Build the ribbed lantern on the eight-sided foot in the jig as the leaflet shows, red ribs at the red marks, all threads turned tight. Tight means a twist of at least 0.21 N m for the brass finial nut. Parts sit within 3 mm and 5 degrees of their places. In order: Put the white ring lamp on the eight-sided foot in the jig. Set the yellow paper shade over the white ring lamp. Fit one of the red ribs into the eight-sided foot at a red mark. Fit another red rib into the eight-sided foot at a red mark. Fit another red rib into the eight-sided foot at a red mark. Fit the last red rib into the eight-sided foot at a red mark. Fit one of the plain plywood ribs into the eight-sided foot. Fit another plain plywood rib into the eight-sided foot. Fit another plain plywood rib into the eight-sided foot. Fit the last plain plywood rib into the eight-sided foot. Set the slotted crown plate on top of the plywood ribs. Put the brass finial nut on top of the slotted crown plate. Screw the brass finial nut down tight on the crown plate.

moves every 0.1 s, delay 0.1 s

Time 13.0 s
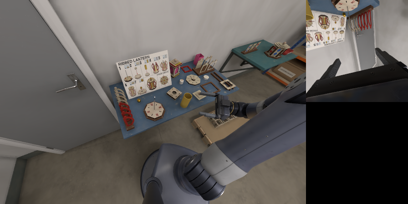C557 R562614325404507526476514404110e584539280

hold
B501497500
B505489500
B510478500
R502500500 B515467500
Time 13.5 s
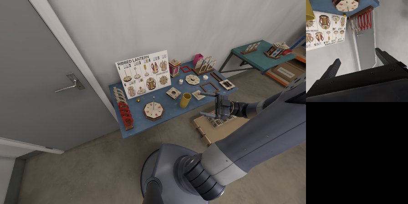C557 R562613325404507526476514404110e585539280

B519458501
B522451501
B524445500
B526441500
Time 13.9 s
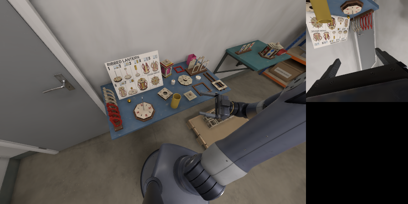C557 R562614325404507526476514404110e581539280

B527440501
B527441501
B525444500
B523448500
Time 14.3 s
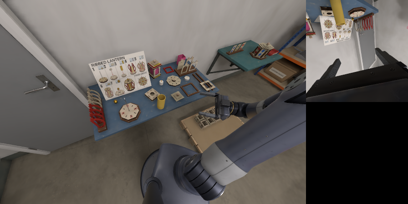C557 R562614325404507526476513404110e580539280

B519456501
B515465501
B511475500
B507486500
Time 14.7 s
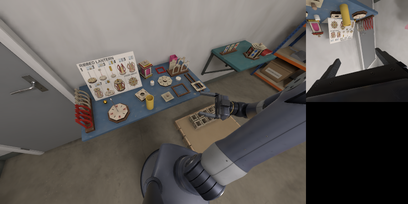C557 R562614325404507526476513404110e582539280

hold
hold
hold
hold
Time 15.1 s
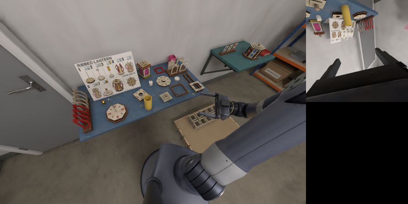C557 R562614325404507526476514404110e584539280

hold
R501506505503497494460
R501514512507494488460
R503524523513490480460
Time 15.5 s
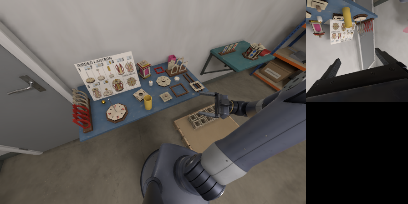C557 R562615327403512523479518404104e584539281

R506532532519486473500
R509535542524482469500
R511535550526480467500
R512531555527480468500
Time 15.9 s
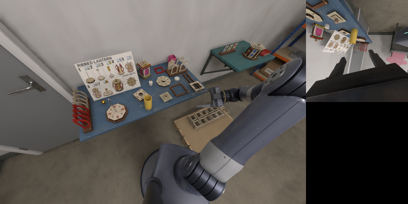C557 R565629342411545510514547413069e581542289

R511526558528479469500
R509520560527479472500
R507516562526480474500
R504512563525480475500
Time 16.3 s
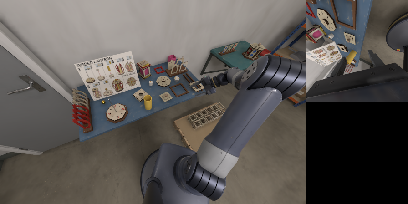C557 R569640368435575510561560448069e575547300

R500509563525480476500
R497506564524480477500
R494505564524480478500
R490505563523481479500
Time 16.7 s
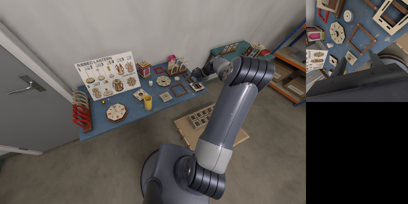C557 R569643393456587522587547486069e569553310

R487508561522482481500
R485514560520483482500
R484521555518485483500
R486530543514489487500
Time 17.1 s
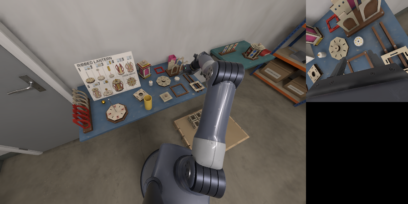C557 R563648423475587542595514527069e562563320

R490535529510493492500
R496531515506497496500
R499523506
R501512501
